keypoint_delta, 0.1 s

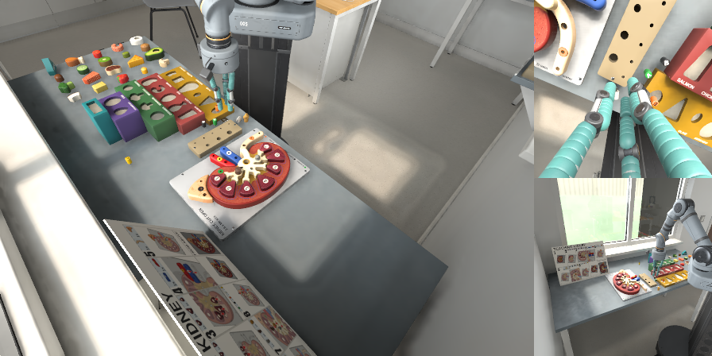R -108 558 708, 1 100 0, -92 1 -40, 21. Base. Camera 653, 3 80 60, 100 -4 0

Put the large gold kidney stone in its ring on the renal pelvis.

R501500499501500501501500501 B484482514
